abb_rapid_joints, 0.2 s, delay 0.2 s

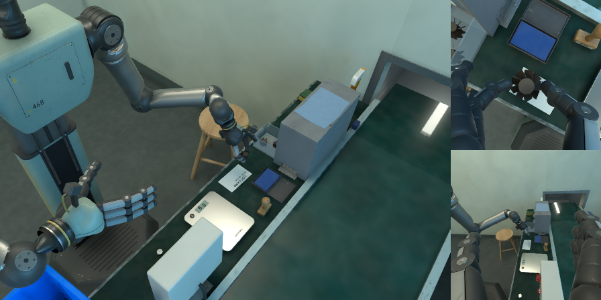R joints 77 48 -50 83 -65 55 143, 576 -117 612, -11 98 -15, 99 12 1, 126, tips 0 -75 145, 23 74 147, 0 74 147, -23 74 147. L joints 0 12 32 104 -62 -75 148, 498 462 122, 41 18 -89, 40 -92 0, 40, tips 0 30 145, 23 -78 145, 0 -27 146, -23 -78 145. Torso joints 837. Camera 1021 -353 1253, -40 52 -76, 78 63 3
T_ROB_R: MoveAbsJ [77.1,48.4,-49.7,82.8,-65.2,55.1,142.5], vmax, fine, tool0;
T_ROB_R: g_MoveTo 126.1;
T_ROB_R: Set_thumb [0.0,-75.3,145.1];
T_ROB_R: Set_index [23.0,73.6,146.7];
T_ROB_R: Set_middle [0.0,73.6,146.7];
T_ROB_R: Set_ring [-23.0,73.6,146.7];
T_ROB_L: MoveAbsJ [-0.1,11.7,32.2,103.9,-62.1,-75.3,147.9], vmax, fine, tool0;
T_ROB_L: g_MoveTo 39.7;
T_ROB_L: Set_thumb [0.0,30.3,144.7];
T_ROB_L: Set_index [23.0,-77.8,144.9];
T_ROB_L: Set_middle [0.0,-27.1,146.1];
T_ROB_L: Set_ring [-23.0,-77.8,144.9];
Set_torso [836.9];

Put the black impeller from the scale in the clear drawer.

T_ROB_R: MoveAbsJ [77.2,48.3,-49.7,82.8,-65.2,55.1,142.6], vmax, fine, tool0;
T_ROB_L: MoveAbsJ [2.4,13.9,43.2,99.5,-63.5,-76.5,147.0], vmax, fine, tool0;
T_ROB_L: g_MoveTo 25.1;
T_ROB_L: Set_thumb [0.0,21.7,142.9];
T_ROB_L: Set_index [23.0,-78.7,144.8];
T_ROB_L: Set_middle [0.0,-14.7,143.0];
T_ROB_L: Set_ring [-23.0,-78.7,144.8];
